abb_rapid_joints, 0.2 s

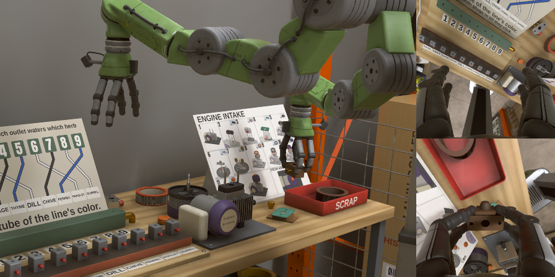R joints 47 -23 70 50 139 121 -46, 348 -481 141, 0 1 -100, -73 68 1, 31, tips 19 -24 145, 18 23 145, -18 37 146, -18 -38 146. L joints -15 34 51 25 125 142 -122, 628 50 332, 0 0 -100, 14 -99 0, 126, tips 18 74 147, 18 -74 147, -18 -74 147, -18 74 147. Torso joints 847. Base. Camera -265 1408 635, 42 -88 -21, -90 -44 5
T_ROB_R: MoveAbsJ [47.0,-22.6,69.7,50.3,138.8,121.3,-45.6], vmax, fine, tool0;
T_ROB_R: g_MoveTo 31.0;
T_ROB_R: Set_thumb [18.5,-23.8,145.3];
T_ROB_R: Set_index [18.4,23.2,145.5];
T_ROB_R: Set_middle [-18.4,37.0,146.4];
T_ROB_R: Set_ring [-18.4,-38.2,146.3];
T_ROB_L: MoveAbsJ [-15.1,33.9,50.8,25.3,124.6,141.7,-122.0], vmax, fine, tool0;
T_ROB_L: g_MoveTo 126.1;
T_ROB_L: Set_thumb [18.4,74.0,146.6];
T_ROB_L: Set_index [18.4,-74.1,146.5];
T_ROB_L: Set_middle [-18.4,-74.1,146.5];
T_ROB_L: Set_ring [-18.4,74.1,146.5];
Set_torso [847.5];
Set_base [0.0,0.0,0.0];

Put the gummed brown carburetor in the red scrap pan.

T_ROB_R: MoveAbsJ [52.8,-15.7,64.0,44.5,142.8,113.1,-60.4], vmax, fine, tool0;
T_ROB_R: g_MoveTo 16.3;
T_ROB_R: Set_thumb [18.7,-14.7,142.4];
T_ROB_R: Set_index [18.4,7.6,140.4];
T_ROB_R: Set_middle [-18.4,16.3,141.8];
T_ROB_R: Set_ring [-18.4,-16.2,141.7];
T_ROB_L: MoveAbsJ [-15.1,34.0,50.8,25.3,124.6,141.7,-122.0], vmax, fine, tool0;
Set_base [0.1,0.0,0.0];
